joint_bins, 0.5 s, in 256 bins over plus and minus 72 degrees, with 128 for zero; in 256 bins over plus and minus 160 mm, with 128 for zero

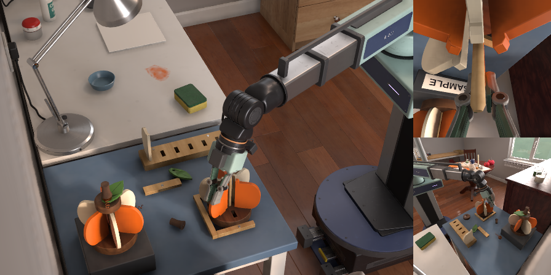R joints -24 92 115 119 2 -65 -5, 772 337 107, 40 22 -89, -49 87 0, 7. Torso joints 615. Base. Camera 1128 1289 1217, -25 -70 -67, -94 34 -1

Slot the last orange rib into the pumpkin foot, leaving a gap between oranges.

128 128 128 128 128 128 128 69 128 128 128 128
